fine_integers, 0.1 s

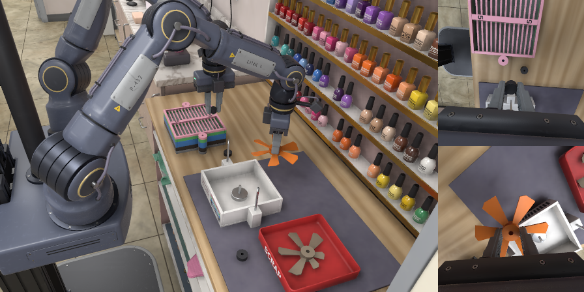R 581 -110 146, 1 0 -100, -50 -86 0, 31. L 457 73 181, 0 0 -100, 100 -1 0, 21. Base. Camera 141 -803 755, 29 74 -61, 94 -34 3
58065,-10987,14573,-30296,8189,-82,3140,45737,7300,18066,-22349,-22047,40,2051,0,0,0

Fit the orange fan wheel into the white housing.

53277,-12370,14598,-30341,8209,10,32,45770,7287,18053,-22350,-22050,31,0,1,-5,0
